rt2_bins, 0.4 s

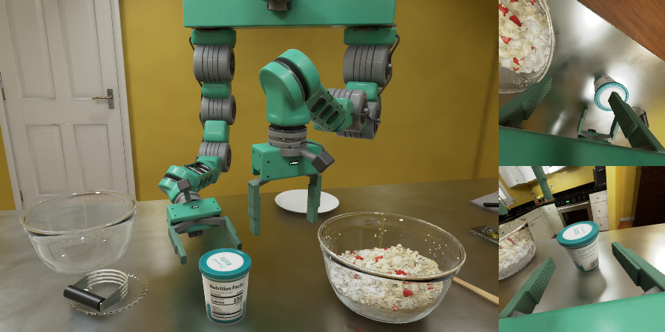R 569 -16 97, 72 65 -26, 67 -74 0, 104. L 589 136 192, 0 -1 -100, 67 -74 0, 104. Base. Camera 1222 274 488, -91 -29 -29, -31 95 0

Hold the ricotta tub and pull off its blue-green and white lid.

0 128 128 124 128 128 128 0 128 127 125 128 128 128 0 128 128 128
